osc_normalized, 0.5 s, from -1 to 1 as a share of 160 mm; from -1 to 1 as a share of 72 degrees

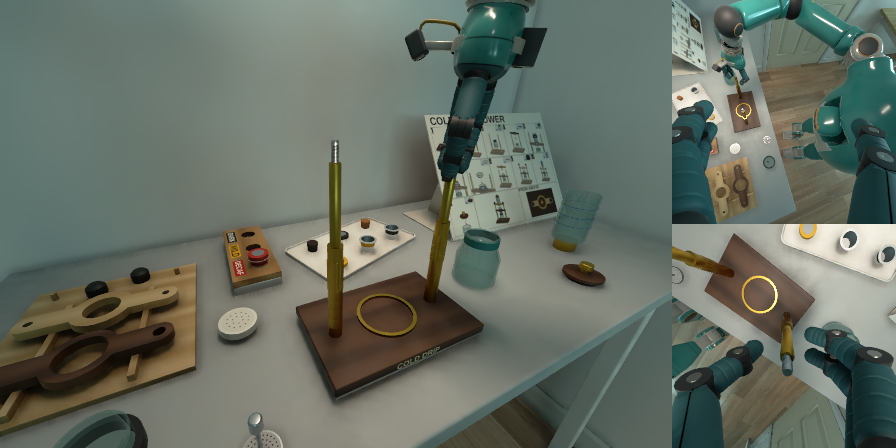R 502 -200 988, 5 10 -99, 83 -56 -1, 39, tips 0 -29 146, 12 27 147, -12 28 147. L 380 85 1381, -16 -67 -72, -98 5 17, 126, tips 0 75 145, 12 -74 147, -12 -74 147. Base. Head -9 24. Camera 199 -14 1053, 90 -14 -41, -15 -99 0

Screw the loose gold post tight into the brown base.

[0.008, -0.023, -0.029, 0.215, -0.118, 0.098, 0.34, 0.000, 0.000, 0.000, 0.000, 0.000, 0.000, 0.000, 0.000, 0.000, 0.000, 0.000, 0.000, 0.000, 0.000, 0.000, -1.00, 0.000, 0.000, 0.000, 0.000, 0.000, 0.000, 0.000, 0.000, 0.000, 0.000, 0.000, 0.000, 0.000, 0.000]
